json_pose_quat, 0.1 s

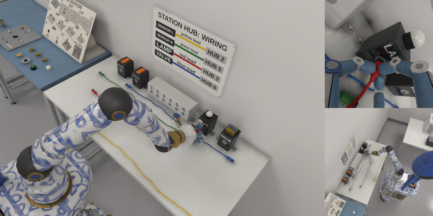R 675 -224 48, 91 -8 -40, 12 -88 46, 9, tips 0 -15 131, 8 4 131, -12 7 132. Base. Camera -17 -563 970, 53 43 -73, 68 -73 6
{"arm": {"position": [0.675, -0.224, 0.048], "rotation": [0.166, 0.816, 0.182, 0.524], "gripper": 0.009, "thumb": [0.000, -0.015, 0.131], "index": [0.008, 0.004, 0.131], "middle": [-0.012, 0.007, 0.132]}, "base": [0.000, 0.000, 0.000]}

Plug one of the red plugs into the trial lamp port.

{"arm": {"position": [0.685, -0.223, 0.048], "rotation": [0.166, 0.814, 0.183, 0.526], "gripper": 0.000, "thumb": [-0.001, 0.004, 0.117], "index": [0.002, -0.001, 0.128], "middle": [0.007, -0.012, 0.108]}}
